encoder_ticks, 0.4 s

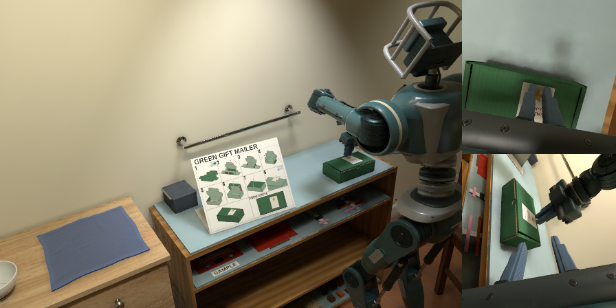R joints 57 84 -123 126 -107 -37 79, 317 -214 891, 69 69 -23, 34 -2 94, 40. L joints 91 -6 -120 82 80 -60 90, 446 -86 850, 25 -2 -97, -8 -100 0, 12. Torso joints 424. Base. Camera -759 1216 1765, 78 -43 -46, -52 -85 -7
2694,3006,651,3477,828,1631,2943,40,3089,1977,684,2981,2953,1368,3073,12,424,0,0,2048

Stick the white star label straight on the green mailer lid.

2694,3006,651,3476,827,1632,2945,40,3087,1970,662,3021,2929,1381,3131,12,424,0,0,2048
